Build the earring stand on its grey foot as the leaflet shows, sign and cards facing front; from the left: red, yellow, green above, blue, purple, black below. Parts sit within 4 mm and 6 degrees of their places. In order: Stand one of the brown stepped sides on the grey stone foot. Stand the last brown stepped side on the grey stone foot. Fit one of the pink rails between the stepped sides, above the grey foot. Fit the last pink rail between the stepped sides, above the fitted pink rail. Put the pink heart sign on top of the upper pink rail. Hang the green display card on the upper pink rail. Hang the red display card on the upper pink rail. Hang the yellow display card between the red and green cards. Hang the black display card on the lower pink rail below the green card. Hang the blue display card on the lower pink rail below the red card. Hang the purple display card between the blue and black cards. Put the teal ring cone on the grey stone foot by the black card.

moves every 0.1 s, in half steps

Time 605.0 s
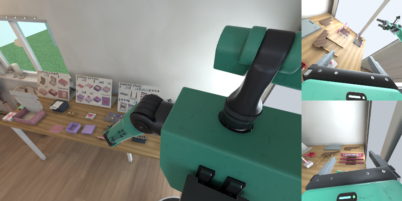C540 R674703375509524597599493493110e611689250 L552713436588545484500465406110e442675376

R499498497 L499498497
hold
L500500500504500501500
L499500504507500503500
L499500508514498503500
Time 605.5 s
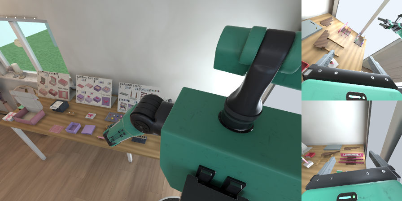C540 R674703375509524597599493493110e611689250 L551713436587547485501469405110e442675376

L497502514519498505500e500502496
L495500517523498507500e500504494
L496498522529496509500e498502493
L494496528533496509500e496500494
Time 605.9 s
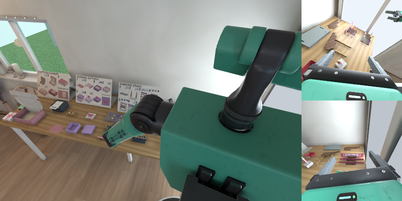C540 R674703375509524597599493493110e611690250 L551713440585553495504485401110e442675375

L491490533539496511500e496500494
R501500498 L489486539545496511500e497500492
L490478541549496511500e495500490
L487468544555494513500e495500490
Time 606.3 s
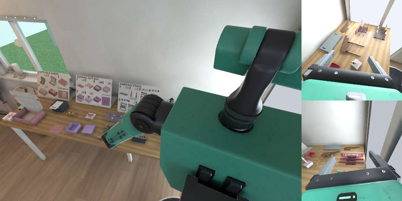C540 R674703376509524597599493493110e611689250 L548710450580557519506523403110e441675373

L486456548559494514500e494500489
L485444550563496514500e495500492
L486430548568498513500
L485416544572498513500
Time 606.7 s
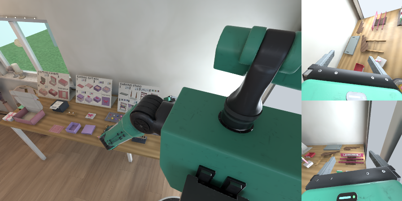C540 R674704375509524597599493493110e611689250 L545697461573549548503567426110e439675371

L485402537574498514500e494500487
L487390527578498515500e492498488
L489378517581500517500e494500487
L492360505583500513500e496502488
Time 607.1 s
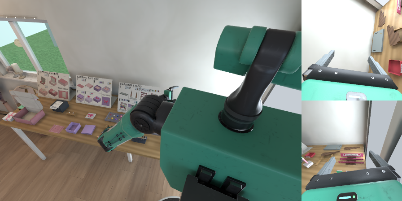C540 R674703375509524597599493493110e611689250 L543672467569521569493597477110e437675368

L482302502586496495500e498500495
L451226500599492478500e495496502
L409210486623488498500e483486504
L389252459643476536500e469476497
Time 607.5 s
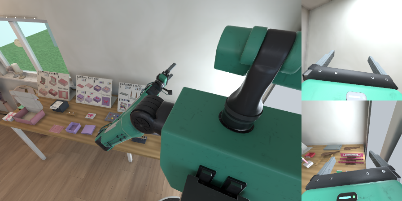C540 R674704376509524597599493493110e611690250 L529617466565462566491582556110e434672368

L399296429650464556500e464474493
L420332402648458562500e467474491
L445370386644458567500e470474495
L464410383640458570500e472472495
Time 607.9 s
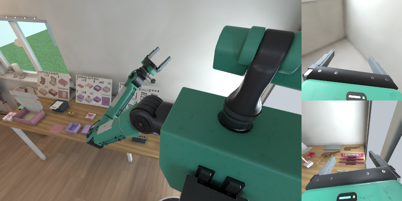C540 R674703375509524597599493493110e611690250 L514584445577443529451476584110e425665366

L476446390638460571500e472470495
L484476404631464570500
L484502421622468571500
L478520442615472573500
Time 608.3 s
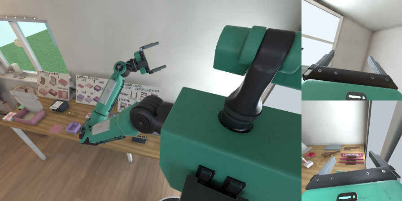C540 R674703376509524597599493493110e611689250 L510581426596476510475404508110e418658365

L472528461605474573500
L464532477595478571500
L457532490584480571500e475466499
L449528499573482567500e475466497
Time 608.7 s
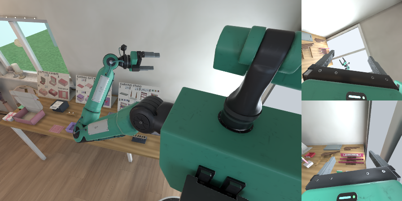C540 R674703376509524597599493493110e611689251 L501588422595519525530423444110e413652364

L443522504563484563500e481470499
L440516505552486559500e485474501
L442508505543486555500e486476503
L445504504535488548500e487478499
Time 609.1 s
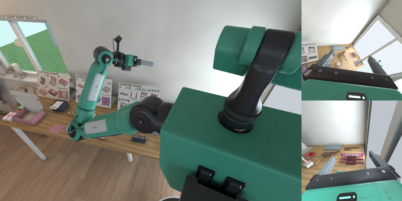C540 R674703376509524597599493493110e611690251 L489591424580542544559464428110e410646364

L450500502527490541500
L457498500523490535500
L466496500518492526500
L475498499512494520500
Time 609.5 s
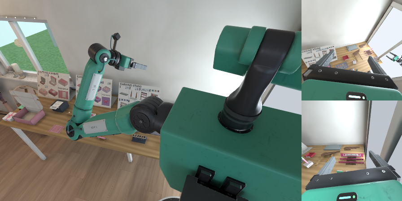C540 R674703375509524597599493493110e611689251 L478591425562552558570496429110e408643364

L486498497506496511500
L495498496
L499498497499500502500
hold
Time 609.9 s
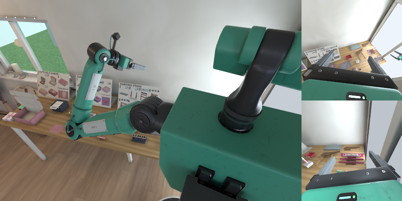C540 R674703376509524597599493493110e611689251 L477591425560553560571500429110e408643364

hold
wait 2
L502496494
L503494493
L503496493
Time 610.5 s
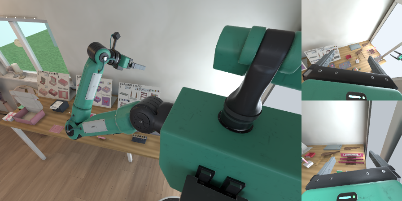C540 R674703376509524597599493493110e611689251 L477591425560553560571500429110e408642365

hold
hold
hold
R499476491497502501500
R498450484492504503500
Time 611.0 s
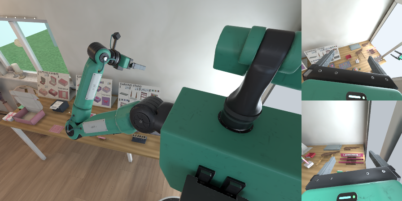C540 R674700375510526596599493492110e611689250 L477591425560553560571500429110e408642365

R493432478488504504500
R492426476487504506500
R495438479490504505500
R497456486492504503500
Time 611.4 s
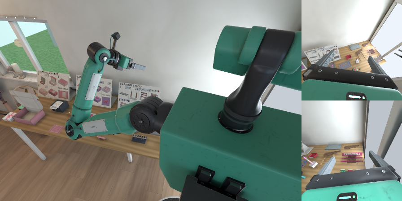C540 R672686371512535593599496489110e611689248 L477591424560553560571500429110e408642365

R501476492
R501492496
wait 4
R501498496
hold
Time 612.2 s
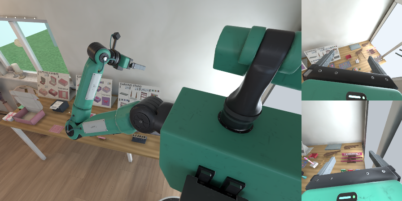C540 R672684370512536593599496489110e611689249 L477591425560553560571500429110e408642365

hold
hold
B503501504
B510506515
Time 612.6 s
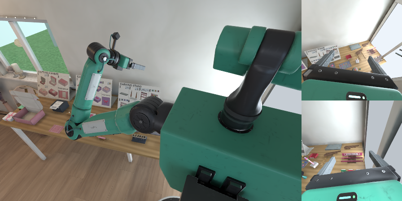C540 R672684372511536593599496490110e611689250 L476591424559553561572500430110e408642365

B521512530
B532518544
B539523555
B545527564
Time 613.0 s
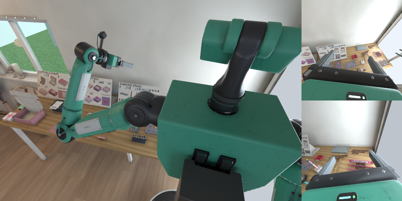C540 R658684407497536593600496504110e615689273 L457591430550553568581500441110e399642361

B548529569
B549530570
B546529567
B541525560
